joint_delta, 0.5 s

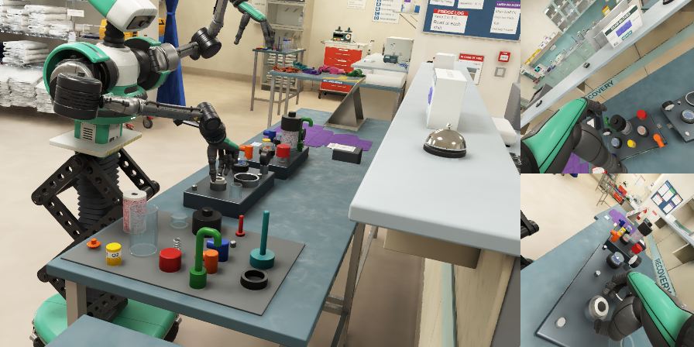R joints 101 63 -105 111 114 -49 -45, 443 -140 94, 3 2 -100, 16 99 2, 46, tips 15 16 125, 24 77 125, 7 77 125, -10 41 61, -22 40 56. L joints 117 60 -59 107 87 -109 44, 427 252 447, 0 0 -100, -100 0 0, 96, tips 15 12 123, 21 -106 124, 4 -106 125, -13 -107 122, -28 -104 102. Torso joints 273. Base. Camera 818 -1459 575, -18 93 -33, 97 21 8

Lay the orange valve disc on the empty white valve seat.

R550691532610474433582492t500507500i500495500m500494500r500499504l500500503 B500500500
